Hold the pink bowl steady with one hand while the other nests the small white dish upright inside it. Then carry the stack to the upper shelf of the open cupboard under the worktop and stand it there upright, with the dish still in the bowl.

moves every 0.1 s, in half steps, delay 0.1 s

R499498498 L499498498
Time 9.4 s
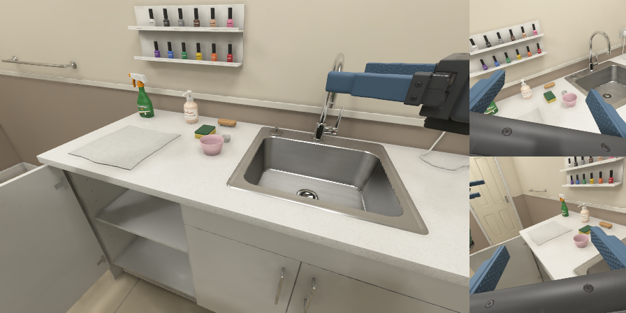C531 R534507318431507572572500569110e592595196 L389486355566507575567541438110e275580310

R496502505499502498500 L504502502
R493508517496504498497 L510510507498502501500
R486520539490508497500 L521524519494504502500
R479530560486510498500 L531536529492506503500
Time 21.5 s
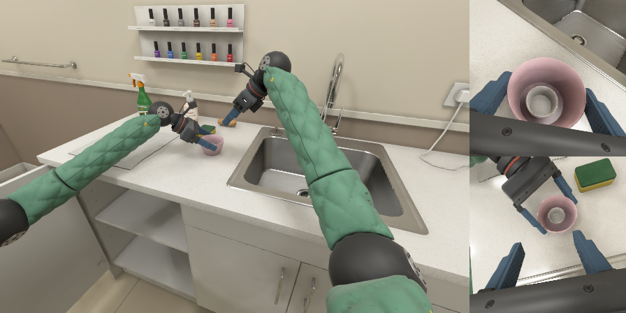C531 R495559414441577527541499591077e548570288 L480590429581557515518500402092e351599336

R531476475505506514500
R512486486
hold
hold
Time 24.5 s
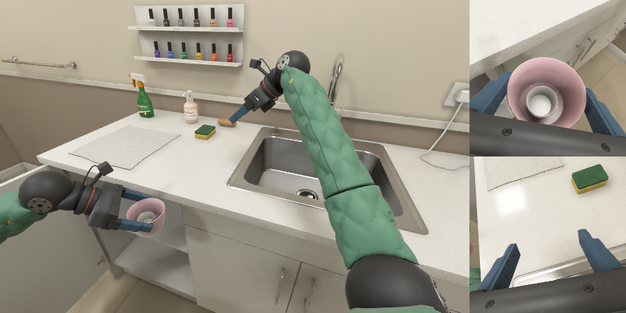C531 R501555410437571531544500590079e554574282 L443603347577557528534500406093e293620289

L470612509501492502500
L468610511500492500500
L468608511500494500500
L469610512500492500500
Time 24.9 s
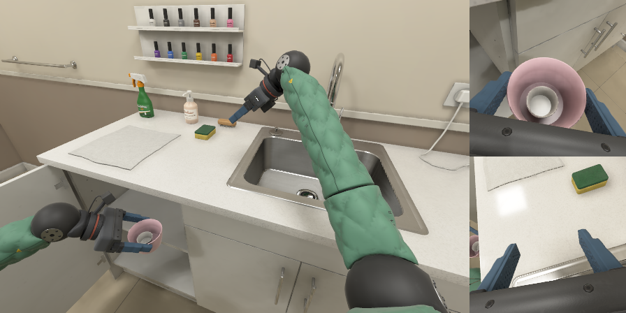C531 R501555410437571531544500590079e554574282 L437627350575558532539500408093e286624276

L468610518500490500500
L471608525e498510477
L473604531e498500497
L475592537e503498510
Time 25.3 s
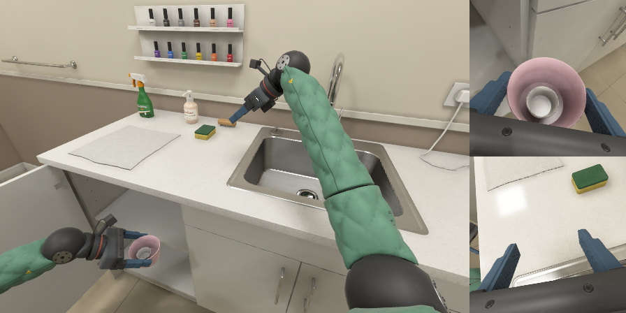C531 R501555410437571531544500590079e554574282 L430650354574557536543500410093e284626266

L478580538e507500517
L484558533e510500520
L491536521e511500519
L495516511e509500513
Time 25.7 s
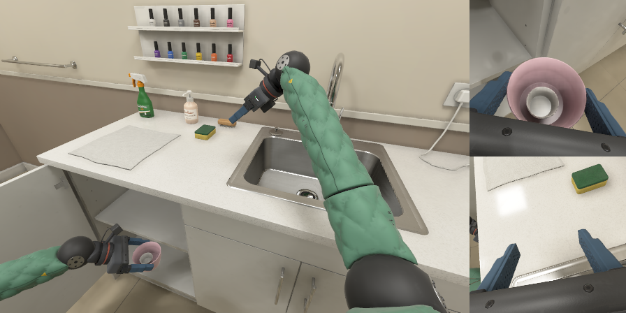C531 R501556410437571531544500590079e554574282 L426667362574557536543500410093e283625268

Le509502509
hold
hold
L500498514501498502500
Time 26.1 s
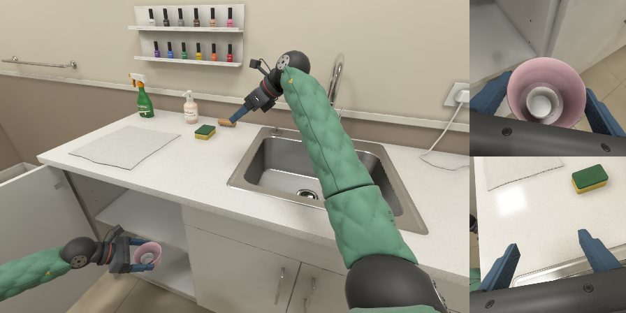C531 R501555410437571531544500590079e554574282 L425670363574557536544500410093e284625269

L502500533
L500504559500496500500
L499506577500494500500
L500508596500492500500e542502559
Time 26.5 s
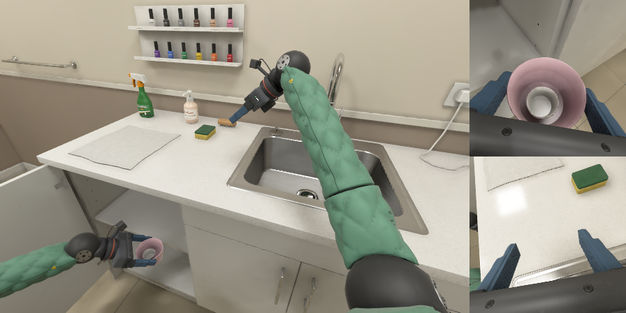C531 R501555410437571531544500590079e554574282 L425671370573558537545501411093e286626272

L500508606500492500500
L498508614500492500500
L497508613501492502500
L499510612501490502500
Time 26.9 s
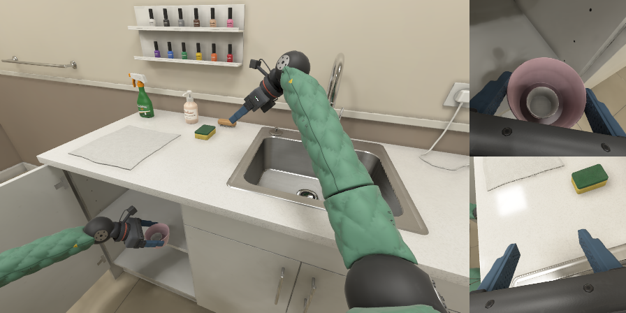C531 R501556410437571531544500590079e554574282 L425673391571558540549500413093e294625283

L498512610501490502500
L500516606502490499500
L497522596502492499500
L498532563
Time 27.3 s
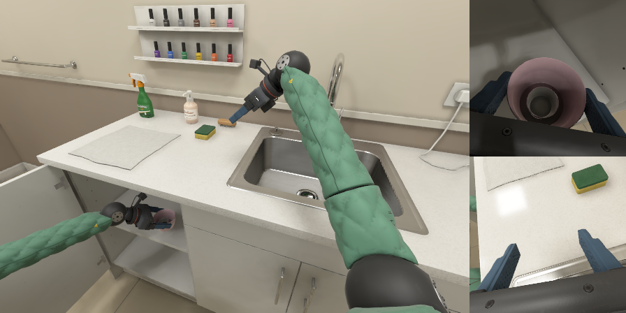C531 R501555410437571531544500590079e554574282 L425677415569557545555500416093e306625295

L499538533501498502500
L500536507
L501526502
L499512498
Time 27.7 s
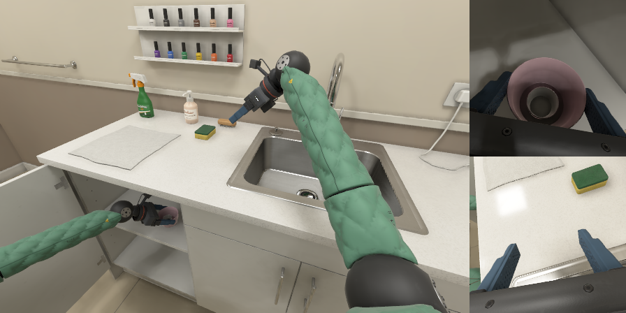C531 R501556410437571531544500590079e554574282 L425684424568557546556501417093e313626299

hold
L500500497
hold
L500500497500500500517
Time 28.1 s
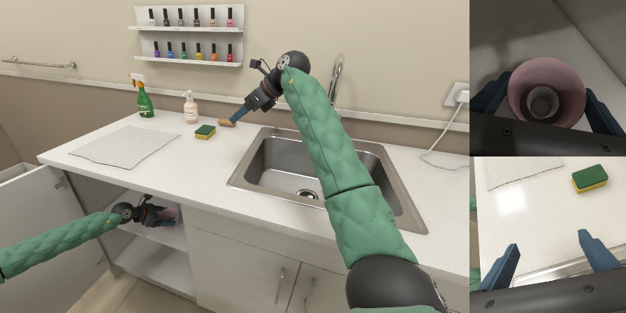C531 R501555410437571531544500590079e554574282 L425686424568557546556500417093e314626299

hold
hold
hold
L499494496
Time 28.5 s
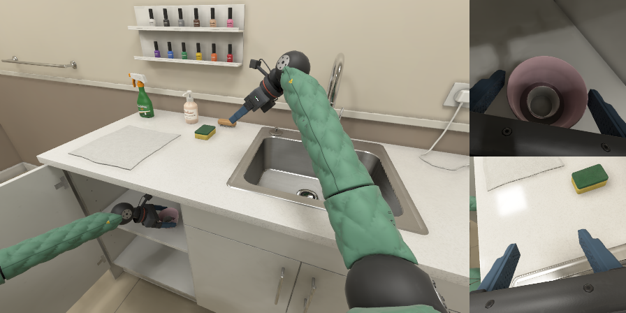C531 R501556410437571531544500590079e554574282 L425687424568557546556500417110e314626299

L490484490
L479474481
L463460465
L457452447
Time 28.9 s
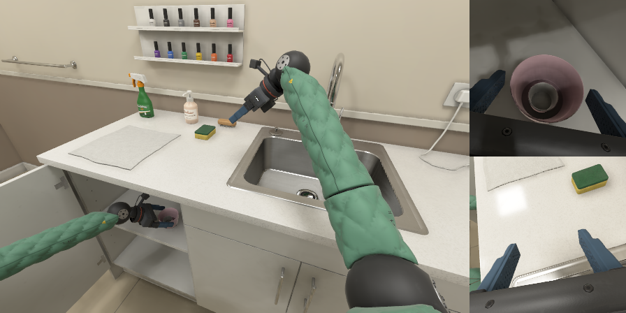C531 R501555410437571531544500590079e554574282 L422684422568557547556500417110e311625298

L466444426500502500500
L484442406500504500500
L506446392500506500500
L521454389500508500500
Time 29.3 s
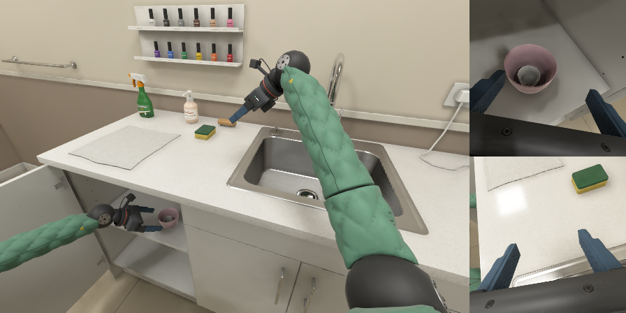C531 R501555410437571531544500590079e554574282 L416673406568557546555501417110e296622289

L527460397500508500500
L525468411498506501500
L520474432500504500500
L514480451500504500500
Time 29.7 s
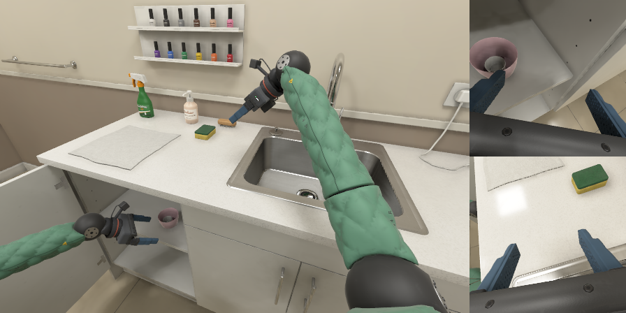C531 R501555410437571531544500590079e554574282 L420666386570558542552501414110e288623280

L507490475
hold
L500498497
hold
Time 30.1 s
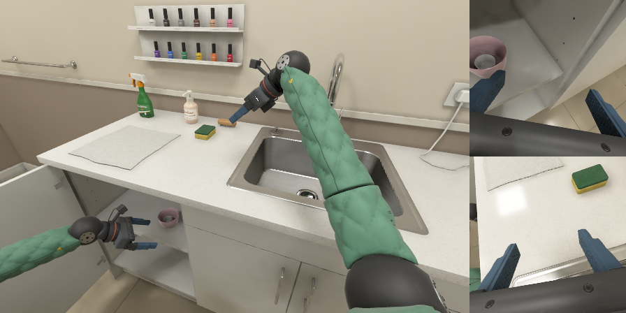C531 R501555410437571531544500590079e554574282 L422664382570558541550501414110e287623277

hold
hold
hold
hold
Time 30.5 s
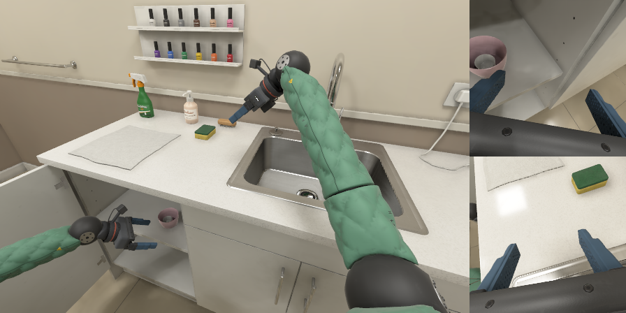C531 R501555410437571531544500590079e554574282 L421664382570558541550500414110e287623277

hold
hold
hold
hold
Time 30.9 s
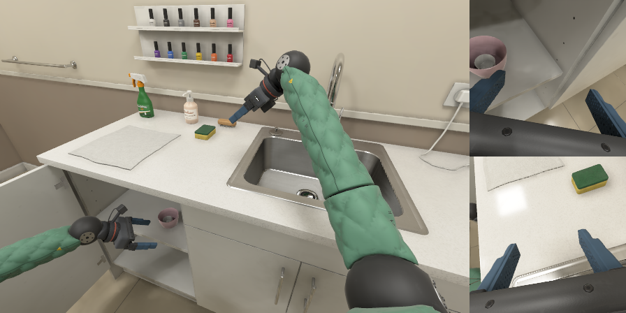C531 R501555410437571531544500590079e554574282 L421664382570558541550500414110e287623277

done
